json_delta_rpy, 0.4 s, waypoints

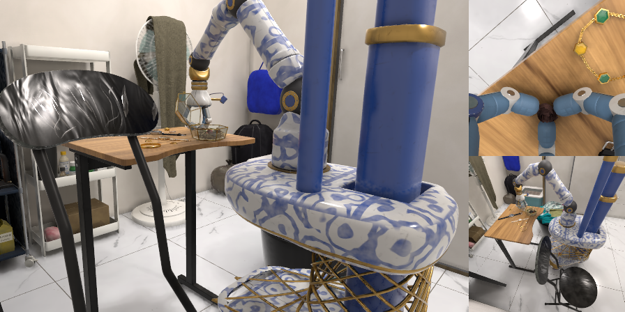R 555 -99 695, 0 0 -100, -39 92 0, 17, tips 0 -17 132, 14 8 132, -14 8 132. Base. Camera -406 757 875, 66 -72 -21, -74 -68 2

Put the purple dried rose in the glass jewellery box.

{"arm": {"position": {"x": -21.4, "y": -10.3, "z": 58.1}, "grip": 0.02, "thumb": {"thumb_x": 0.0, "thumb_y": 2.3, "thumb_z": -1.0}, "index": {"index_x": -3.8, "index_y": -2.0, "index_z": -2.0}, "middle": {"middle_x": 3.8, "middle_y": -2.0, "middle_z": -2.0}}, "base": {"forward": 0.1, "left": 0.0, "turn_left": 0.0}}
